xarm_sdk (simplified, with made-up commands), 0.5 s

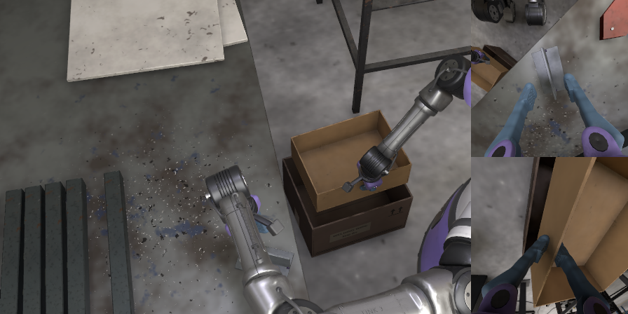R 456 -182 355, 20 -17 -97, 80 -55 26, 4. L 443 341 846, -20 -7 -98, -34 94 0, 50. Camera 18 786 2093, 40 -39 -83, -79 -61 -9
right.set_servo_cartesian([455.8, -182.3, 355.3, 165.1, 1.4, 55.2])
right.set_gripper_position(30)
left.set_servo_cartesian([443.0, 340.9, 845.9, -179.9, -12.1, -160.4])
left.set_gripper_position(424)

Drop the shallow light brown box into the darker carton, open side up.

right.set_servo_cartesian([457.4, -182.5, 299.6, 164.3, 1.4, 54.7])
right.set_gripper_position(3)
left.set_servo_cartesian([442.9, 341.1, 846.0, -179.9, -12.1, -160.4])
